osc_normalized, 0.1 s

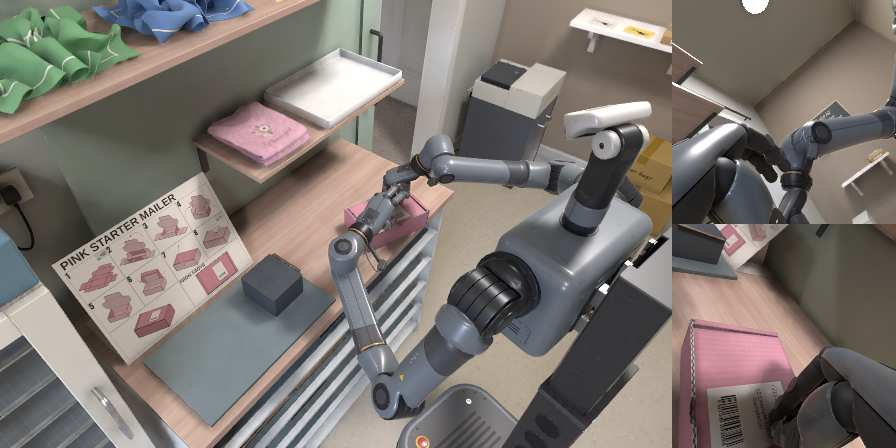R 575 -71 945, 0 1 -100, 79 62 1, 0, tips 15 40 122, 24 51 125, 6 50 124, -13 51 121. L 466 33 1058, 22 -85 -47, -11 46 -88, 59, tips 17 -9 124, 27 -85 125, 6 -85 124, -13 -40 67. Base. Camera -167 750 1933, 55 -44 -71, -62 -78 0

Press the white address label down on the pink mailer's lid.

[-0.002, 0.002, 0.038, 0.000, 0.000, 0.000, 1.00, 0.000, 0.000, 0.000, 0.000, 0.000, 0.000, 0.000, 0.000, 0.000, 0.000, 0.000, 0.000, 0.000, 0.000, 0.000, 0.000, 0.000, 0.000, -0.24, 0.000, 0.000, 0.000, 0.000, 0.000, 0.000, 0.000, 0.000, 0.000, 0.000, 0.000, 0.000, 0.000, 0.000, 0.000]
